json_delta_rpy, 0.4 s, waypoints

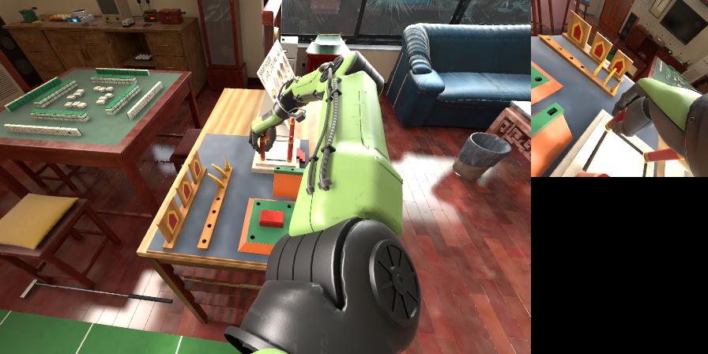R 386 -619 99, 1 4 -100, 86 51 3, 11, tips 15 33 124, 24 57 126, 6 60 126, -10 41 60. Base. Head -62 46. Camera 72 -71 606, 34 -61 -72, -88 -48 -1

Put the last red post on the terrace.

{"arm": {"position": {"x": 0.1, "y": 0.0, "z": -0.1}, "grip": 0.23, "thumb": {"thumb_x": 0.4, "thumb_y": -6.7, "thumb_z": 0.2}, "index": {"index_x": 0.0, "index_y": 7.8, "index_z": 0.0}, "middle": {"middle_x": 0.0, "middle_y": 6.2, "middle_z": 0.1}, "ring": {"ring_x": 0.0, "ring_y": 0.0, "ring_z": 1.0}}}
